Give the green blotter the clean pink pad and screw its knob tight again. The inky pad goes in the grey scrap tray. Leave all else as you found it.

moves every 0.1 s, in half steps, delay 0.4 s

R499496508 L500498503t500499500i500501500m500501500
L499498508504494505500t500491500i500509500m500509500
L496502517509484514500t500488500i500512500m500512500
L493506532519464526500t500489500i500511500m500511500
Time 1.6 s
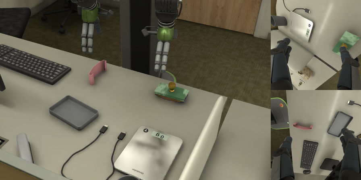C539 R460665533500600500482500402126t500425646i512574647m488574647e451579597 L524676505491588453516548586126t500575645i512426647m488426647e541613601

L490512547529446538500i500503500m500503500
L488514560541430546500t500491501i500507501m500507501
L488516567547420550500t500497500i500503500m500503500
L485518570551416549500t500497499i500504499m500504499
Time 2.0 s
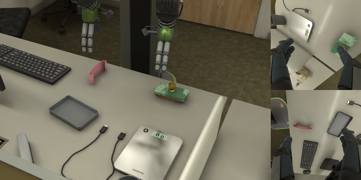C539 R460665533500600500482500402126t500425646i512574647m488574647e451578597 L523676506490589455510546588112t500565646i512436647m488436647e542613601

L487518571554414546500t500496500i500503500m500503500
L485518570557414541500t500481500i500513501m500513501
L485518573561414535500t500501500i500501500m500501500
L484518571563414531500i500498499m500498499
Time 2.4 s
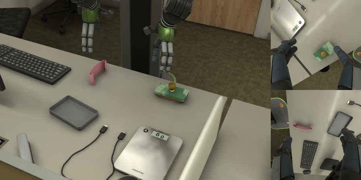C539 R460665533500600500482500402126t500425646i512574647m488574647e451578597 L521679517481594472459519589099t500558646i512442647m488442647e547615603

L484518571564414527500i500494499m500494499
L484520571568414522500
L484520571569416517500
L484520571573418512500
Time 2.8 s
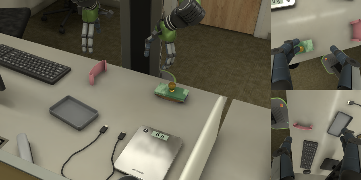C539 R460665533500600500482500402126t500425646i512574647m488574647e451578597 L518683528470595491422481559090t500554646i512447647m488447647e552620609

L484520571575418508500
L484520571576420504500
L484520571578422500500
L484520571580426496500
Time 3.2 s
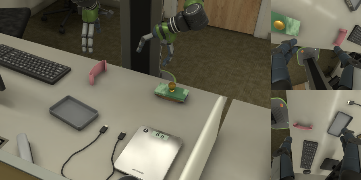C539 R460665533500600500482500402126t500425646i512574647m488574647e451578597 L516686538461592508409460512097t500558646i512444647m488444647e553625616

L485520570582430492500
L486518561573440491500
L489514549559452490500
L492508530538470492500
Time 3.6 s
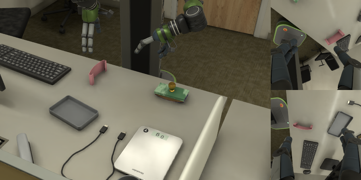C539 R460665533500600500482500402126t500425646i512574647m488574647e451578597 L513689550451583526418466455097t500558646i512444647m488444647e554630627

L494504518520484496500
hold
hold
hold
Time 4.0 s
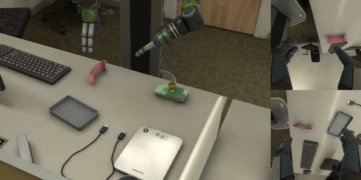C539 R460665533500600500482500402126t500425646i512574647m488574647e451578597 L511692560443572541439497421097t500558646i512444647m488444647e553634636

hold
hold
L500498503
L500498506
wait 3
L500498503
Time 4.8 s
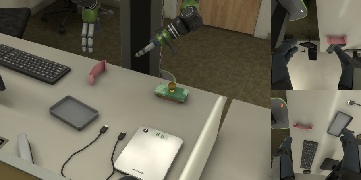C539 R460665533500600500482500402126t500425646i512574647m488574647e451578597 L511692561442571542441500419097t500558646i512444647m488444647e553634637

B503501501
B510505505
B520510511
B530516516
B538520521
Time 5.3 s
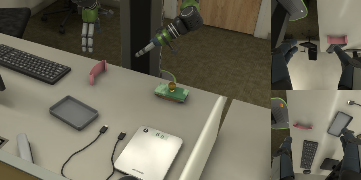C539 R460665533500600500482500402126t500425646i512574647m488574647e451578597 L511692561443571541441500419097t500558646i512444647m488444647e553634637

B544524524
B548525526
B550526527
B549526527
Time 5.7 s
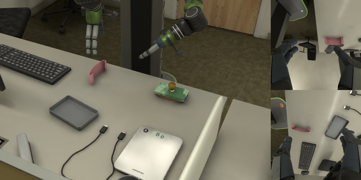C539 R465664526500600500484500401126t500425646i512574647m488574647e455578588 L516692555442571540443500418097t500558646i512444647m488444647e557634630

B546525525
B541522522
B534518519
B525513514
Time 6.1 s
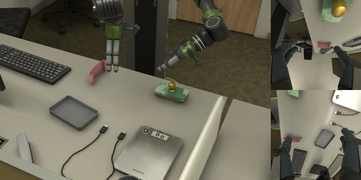C539 R485665501500600500491500400126t500425646i512574647m488574647e470578564 L533693534439570536449500414097t500558646i512444647m488444647e568634614

B515508509
hold
hold
hold
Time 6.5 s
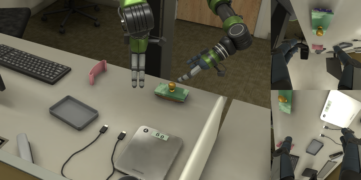C539 R504665482500600500498500400126t500425646i512574647m488574647e485578544 L550693518436570532455500411097t500558646i512444647m488444647e579634601

hold
hold
hold
hold
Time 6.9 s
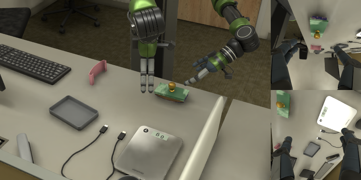C539 R508665478500600500499500400126t500425646i512574647m488574647e488578540 L553692516436571531457500410097t500558646i512444647m488444647e582634598

hold
hold
hold
hold
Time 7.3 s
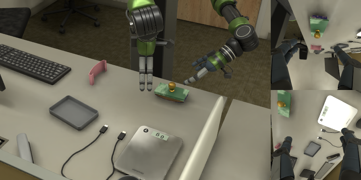C539 R508665478500600500499500400126t500425646i512574647m488574647e488578540 L553692515436571531457500410097t500558646i512444647m488444647e582634597

hold
hold
R511512491486516496500t500506500i500494500m500494500 L500518500
R521528485474536493500t500512500i500488500m500488500 L500538497
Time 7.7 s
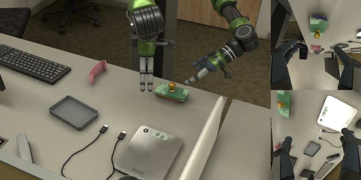C539 R508665478500600500499500400126t500425646i512574647m488574647e488578540 L554692515436571531457500410097t500558646i512444647m488444647e582634598

R532544504471566488500t500511500i500489500m500489500 L496566498
R538552536477588485500t500511499i500490499m500490499 L490584498
R536554587497600487500t500511500i500489500m500489500 L483580501499502498500
R530556632515600490500t500511500i500489500m500489500 L481562505
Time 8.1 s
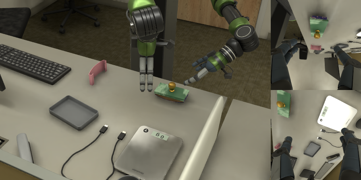C539 R509665478500600499498499400126t500426646i512572647m488572647e488580540 L554693515436571531457500410097t500558646i512444647m488444647e582634597

R523556655523598494500t500512500i500488500m500488500 L484534506
R522560654522598495500t500511500i500489500m500489500 L490516506
R525560636516600497500t500511500i500489500m500489500
R530558616512602498500t500512500i500488500m500488500
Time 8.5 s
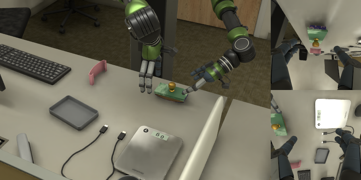C539 R515674483502599486450489414095t500443646i512556647m488556647e483613562 L552706514436570531456500410097t500558646i512444647m488444647e582632591

R534554587509604498500t500512500i500488500m500488500
R541550562504606499500t500506499i500495499m500495499
R544546544502606499500t500501500i500499500m500499500
R546544537499608498500t500505499i500496499m500496499
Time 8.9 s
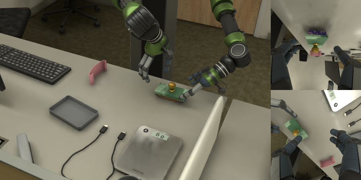C539 R519683505500600496415498447072t500455646i512544647m488544647e479626581 L551710515436571531456500410097t500558646i512444647m488444647e582632590

R544542534499608498500t500516496i500487498m500487498
R544542534499604498500t500502500i500499500m500499500
R539534528497588497500i500501501m500501501
R531526521497568497500
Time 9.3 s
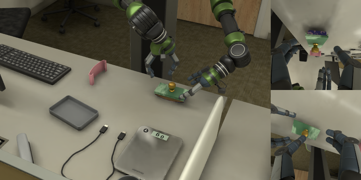C539 R526693518499600501401499511053t500464645i512535646m488535646e476634601 L550710515437571531456500410097t500558646i512444647m488444647e582632590

R519516513497544497500
hold
hold
hold
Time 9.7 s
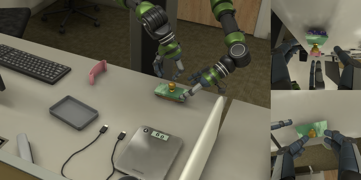C539 R533700522499600501421499562045t500469645i512531646m488531646e476636608 L551710515437571531456500410097t500558646i512444647m488444647e582632590

R500498503
hold
R503502500 L497502503
R506510495499500498500 L494514505502500499500
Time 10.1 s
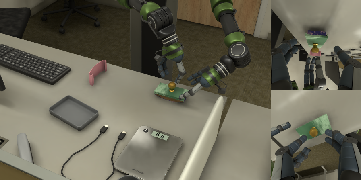C539 R534701523500600500431500572047t500467645i512532647m488532647e476636609 L551710515437571531456500410097t500558646i512444647m488444647e582631590

R511522491499498496500t500505500i500495500m500495500 L490526506500500497500t500494500i500507500m500507500
R508534491 L485536507t500498500i500501500m500501500
R503540495499500496500t500505500i500495500m500495500 L484536508t500488501i500509501m500509501
R502536499 L484530508t500496500i500505500m500505500
R500526503499500498500t500510497i500492498m500492498 L486520509t500496500
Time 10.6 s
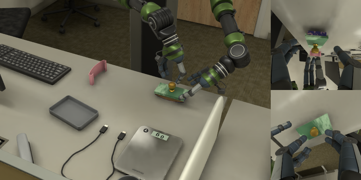C539 R535702523501600499431501572047t500467645i512532647m488532647e476636609 L550711515437571531456500410097t500558646i512444647m488444647e582631590

R500514503t500502500i500498500m500498500 Lt500497499i500504499m500504499
Rt500499500 Lt500490499i500507500m500507500
Ri500502501m500502501 Lt500499500i500501500m500501500
Rt500505501i500496500m500496500 Lt500495500i500505500m500505500
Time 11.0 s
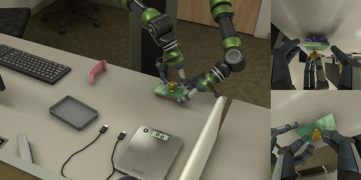C539 R536709522503600499431503572034t500474645i512525646m488525646e477636607 L547717516437571531456500410081t500550646i512452647m488452647e581630587

Rt500510501i500495500m500495500 L498500501t500495500i500505500m500505500
R498500501i500495500m500495500 Lt500495500
Rt500505500i500495500m500495500 Lt500499500i500501500m500501500
Rt500504498i500497499m500497499 Lt500491499i500507500m500507500
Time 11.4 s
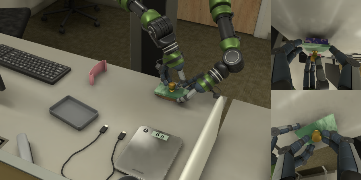C539 R536710522503600499430503572033t500474645i512524647m488524647e478636607 L547718517437572531456500410072t500545646i512456647m488456647e581630587

Rt500515493i500488496m500488496 Lt500483497i500513498m500512498
Rt500525487i500481492m500481492 Lt500481496i500515498m500514498
Rt500527485i500479491m500479491 Lt500486497i500511498m500510498
Rt500528485i500478491m500477491 Lt500488498i500510499m500509499
Rt500528485i500477490m500477490 Lt500492499i500508499m500506499
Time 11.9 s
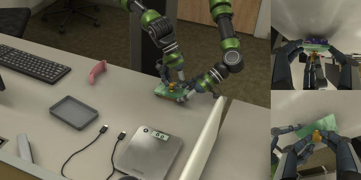C539 R536710522503600499430503572022t500481646i512520647m488520647e478635607 L547718516437572531456500410063t500540645i512460647m488461647e581630587

Lt500494500i500506500m500504500
Lt500496500i500505500m500503500
Li500504500
Lm500503500
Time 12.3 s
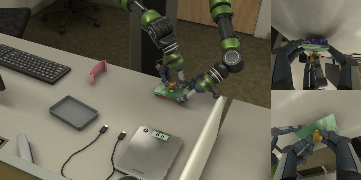C539 R536710522503600499430503572018t500484644i512519646m488519646e478635607 L547718516437571531456501410060t500538645i512461647m488462646e581630587

Li500505500
Lt500494500m500504500
hold
Li500506499
Li500505499
R500498503500490500500 Lt500495499
R500498503499476498500 Lm500503500
R500498503498462501500
R500498503498454501500
R498498501498452501500 Li500507500m500505500
R498498501499450498500 L500498500499500498500m500505499
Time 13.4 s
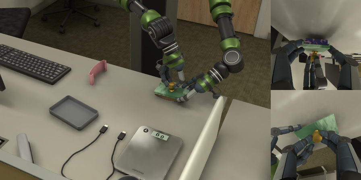C539 R536710522503600499427502569018t500484644i512519646m488519646e478635606 L547718516437571531456500410061t500539645i512461647m488462647e581630587

R498498501499448498500 Lt500495500
R500498503499444498500
R498498504498440501500 Li500507499
R500498503498432501500
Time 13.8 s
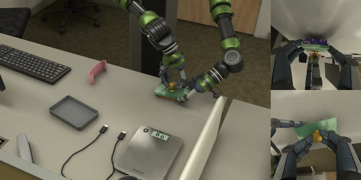C539 R536710522502600499414502551018t500484644i512519646m488519646e478635605 L547718517437571531456501410061t500538645i512460647m488461647e581630587

R500498503498422501500
R498498501498410501500 Lt500496500i500505499m500504500
R497498503497398500500
R497498503497388500500 Li500506499
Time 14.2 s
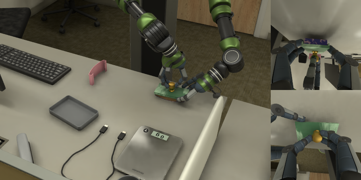C539 R536710522502600499403502523018t500484644i512519646m488519646e479634602 L547718516438572531456501410061t500538645i512460647m488462646e581631588

R498498501498376501500 Lt500495500
R498498501498368501500
R498498501498362501500 L500500503
R498498501498358501500 Lt500493499
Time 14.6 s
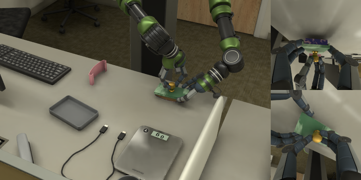C539 R536710522502600499406501465018t500484644i512519646m488519646e482631592 L547718516438572531456500410061t500539646i512461647m488462647e581630587

R497496503500358503500
R497496503500358503500
R497496503498358504500
R498496501497358503500 Lt500494500i500505500m500503500
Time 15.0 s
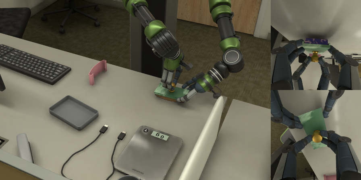C539 R536710522502600498456500410018t500484644i512519646m488519646e490623579 L547718516438572531456500410061t500540646i512461646m488462647e581630587

R498496501497356503500 Lm500502500
R498496501497356503500 Lt500495500
R497496500497356503500 Lt500495499
R497496500497358503500
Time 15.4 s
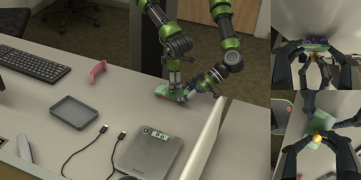C539 R536710522502600499533498406018t500484644i512519646m488519646e499614572 L547718516438572531456500410061t500539646i512461647m488462647e581630587

R499496498497358503500
R499496498497358503500
R499496498496356501500 L498498501
R500496497496356501500t500527486i500477490m500476490 Lm500504500
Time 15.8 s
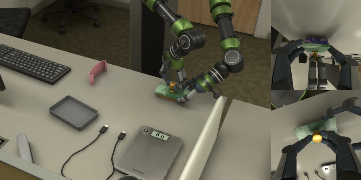C539 R536710522503600500586498449018t500484644i512519646m488519646e503615575 L547718516438572531456500410061t500539646i512460647m488462647e581631588

R502496499496356501500
R502496499496356501500
R502496499494356500500
R500496500496356498500
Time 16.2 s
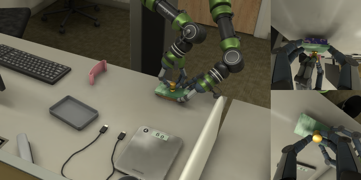C539 R536710522502600502597498526018t500484644i512519646m488519646e499623586 L547718517438572531456500410061t500539645i512460647m488462647e581630587

R500496500496360498500
R500496500496364498500t500526487m500477490
R502496499495392497500t500513495i500489496m500489496
R500496497495430497500t500499500i500500501m500500501
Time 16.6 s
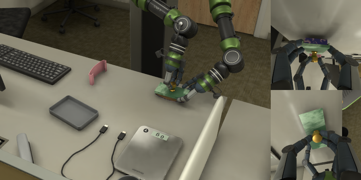C539 R536710522500600502549498587018t500484644i512519646m488519646e490631598 L547718517438572531456500410061t500539645i512460647m488462647e581630587

R500496497496466498500t500498500i500502500m500502500
Rt500498500i500503500m500503500
R501496502499496498500t500497499i500503499m500504499
Rt500490500i500508500m500509500
